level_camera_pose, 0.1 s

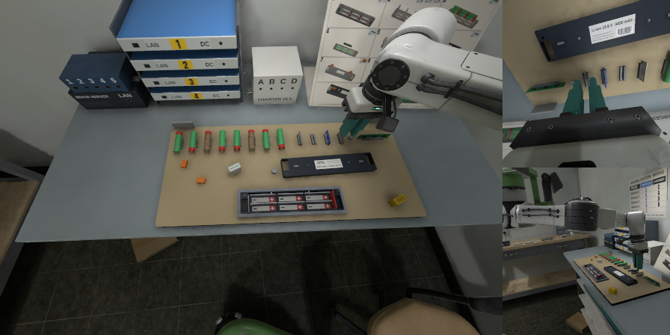R 261 407 300, 0 100 -1, -100 0 -4, 15. Base. Head 18 65. Camera 470, 0 91 42, 100 0 0
R565602325500600499400500496015 B500500500 E500500

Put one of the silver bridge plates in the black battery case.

R565603326500600500400500496015
